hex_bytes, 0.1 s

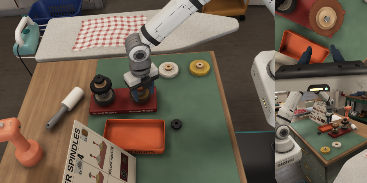R -57 752 624, 0 100 0, 88 0 48, 54. Base. Camera 903, -8 76 65, 99 10 0

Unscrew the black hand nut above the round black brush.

8B972476180F7EFA3F826800800800
